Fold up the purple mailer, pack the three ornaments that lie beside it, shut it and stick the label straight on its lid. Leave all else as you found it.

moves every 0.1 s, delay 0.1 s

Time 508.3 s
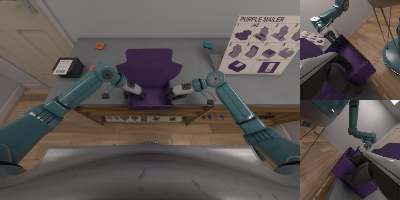C563 R527622313465594500407465498005t516539623i522558624m505559623e598594255 L477625316491600501400491498065t515493624i521414625m504413625e403586274 E500563

Rm500493497
R497498500
R496498500500500495500 L495507499
R495499500500500489500 L494503499
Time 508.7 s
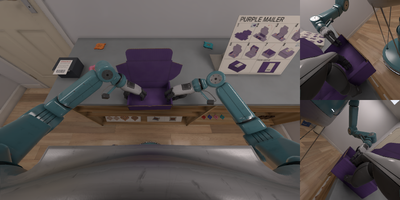C563 R527622313465594500406465499005t516539623i522558625m505559624e598594255 L477625316491600501400491498065t515493624i521414625m504413625e403586274 E500563

R496499501500500486500 L495498499
R496500500500499486500 L496492500i500500501m500497501
R497501500500499485500 L498482500i500497500m500499500
R497501500500500486500 L498473500m501503499
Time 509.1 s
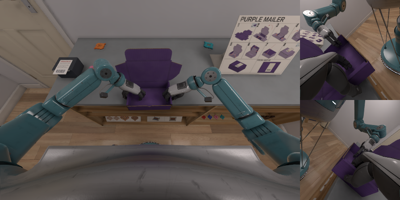C564 R526622312485599500401485498004t516539623i522557624m505558623e598592260 L475622315489599500401489498066t515493624i521416626m503408626e403585274 E500563

R498501500500500490500t502524489i498482492m500492497 L498470500m501504499
L498470500
L498469500m500502500
L499470500
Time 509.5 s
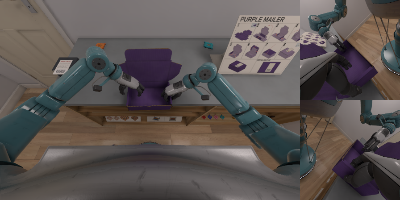C564 R525622313497600500400497498004t516538623i523556624m504557623e596591264 L474610315488599500401488498066t515493624i521413625m504412625e402581278 E500563

L500481500
L500493500
hold
hold
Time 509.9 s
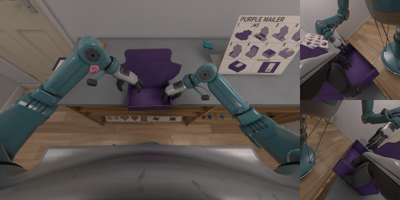C564 R526622313496600500400496498004t516538623i523556624m504557623e596591264 L474603315488599500401488498065t515493624i521413625m504413625e402578281 E500563

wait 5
R501502505500501500500 L506496509500500499500t500494500i500505500m500505500
R501502510 L512491518
R501501513500502500500 L515489523500500499500t500494500i500505500m500505500
R501501513 L514490524t500495500i500505500m500505500
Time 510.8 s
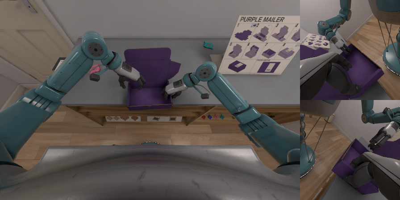C564 R526622315496600500400496499004t516538623i523556624m504558623e596591265 L477601320489599500401489498056t515489624i521418625m504417625e405578283 E500563

R500501513500502500500 L514490524500500499500t500496500i500505500m500505500
R500501513t504526488i497485493m500492496 L515490523t500496500i500505500m500505500
R500501513500502500500 L517493521501500499500t500496500i500505500m500505500
R501501513 L520496520501499498500t500496500i500505500m500505500
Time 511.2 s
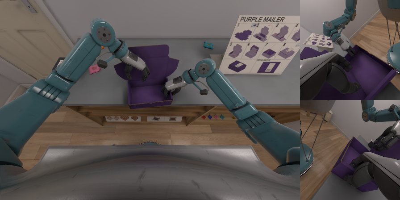C564 R526622320496600500400496501004t515538623i523555624m504558623e594590268 L483597329490599499401490498047t515484624i521423625m504422625e413574291 E500563

R501501513501502500500 L522500518t500496500i500505500m500505500
R500501513 L524502516500499498500t500496500i500505500m500505500
R500501513500502500500 L525504514501499498500i500505500m500505500
R500501513 L525504514501498498500t500496500i500505500m500505500
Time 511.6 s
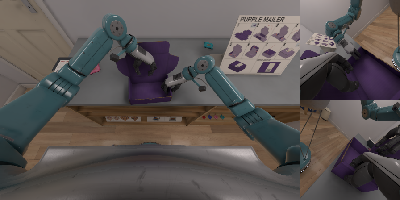C564 R526622325496600501400496503004t515538623i523555624m504558623e592589271 L492596336492600499400492497036t515480624i521429625m504428625e422571295 E500563

R501501512500502500500 L524504514501498498500t500496500i500505500m500505500
R501501512 L525504514500498498500t500496500i500505500m500505500
R501501513500502500500 L525504514500498498500t500496500i500505500m500505500
R500501513500502500500 L525504514t500496500i500505500m500505500
